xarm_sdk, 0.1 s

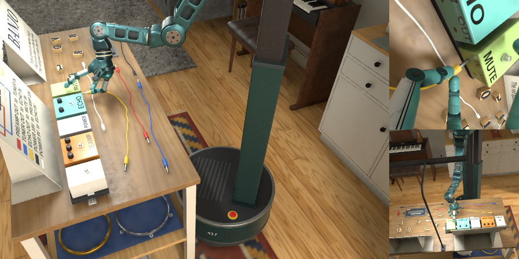R 539 188 869, 47 17 -87, 85 -37 38, 63, tips 0 -9 149, 85 49 144, -11 7 150. Base. Camera -136 1138 1668, 19 -71 -68, -96 -26 1
arm.set_servo_cartesian([538.6, 188.5, 869.1, 156.1, -18.8, 74.4])
arm.set_gripper_position(364)
arm.move_thumb(0.0, -9.1, 148.5)
arm.move_index(84.5, 48.8, 144.4)
arm.move_middle(-11.3, 6.5, 150.5)
base.move(0.0, 0.0, 0.0)

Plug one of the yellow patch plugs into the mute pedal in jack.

arm.set_servo_cartesian([540.2, 189.1, 869.4, 156.1, -18.8, 74.4])
arm.set_gripper_position(440)
arm.move_thumb(0.0, 15.4, 131.7)
arm.move_index(84.9, 48.9, 144.3)
arm.move_middle(23.3, -13.7, 118.1)
